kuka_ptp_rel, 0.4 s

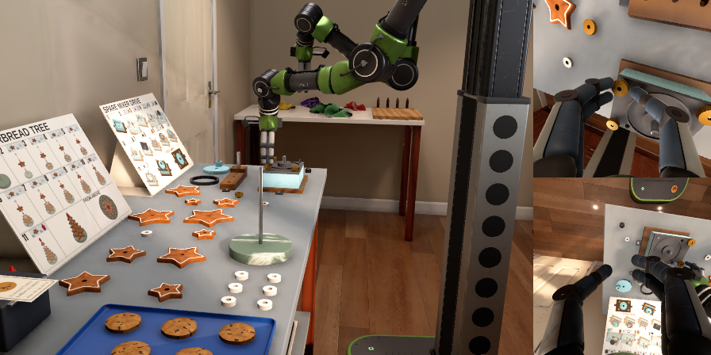R joints 0 -3 129 -44 -112 -118, 412 -295 1150, 3 -1 -100, -11 99 -1, 27, tips 0 -23 145, 12 21 146, -12 21 146. L joints -33 23 61 20 -73 119, 517 -66 943, 0 30 -95, -1 -95 -30, 23, tips 0 21 146, 12 -20 147, -12 -20 147. Torso joints 836. Base. Camera 445 1555 1302, 4 -97 -25, -100 -5 1

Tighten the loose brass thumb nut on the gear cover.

R: GRIP(27.0)
L: PTP_REL {A1 0.13, A2 0.47, A3 -0.82, A4 -3.82, A5 4.19, A6 14.56}
L: GRIP(23.5)
